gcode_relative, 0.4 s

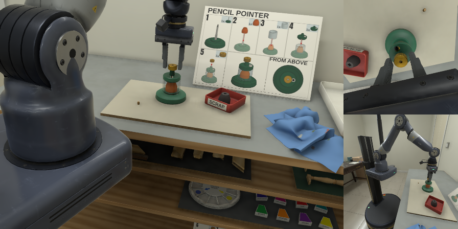R 573 92 126, -1 0 -100, -41 91 0, 37. Base. Camera -215 -417 451, 74 47 -47, 56 -83 5

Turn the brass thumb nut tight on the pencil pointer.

G91 G1 X0.6 Y-0.3 Z-0.6 A0.5 B-0.1 C47.7 S37.4
